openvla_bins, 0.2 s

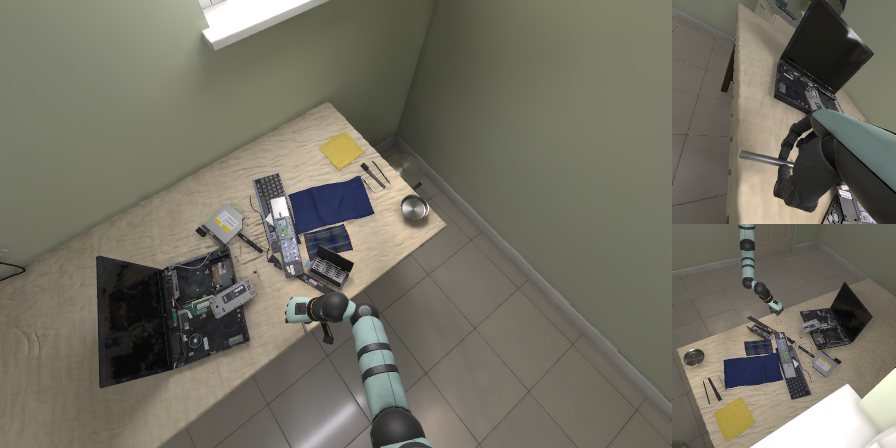R -115 308 876, 0 38 93, -100 0 0, 0, tips 15 35 108, 21 53 110, 5 45 64, -12 42 58, -28 39 52. Base. Camera 1726, 0 -38 -93

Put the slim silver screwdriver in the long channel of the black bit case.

127 115 125 127 144 167 0 128 128 128 128 128 128 128 128 128 128 128 128 128 128 128 128 128 128
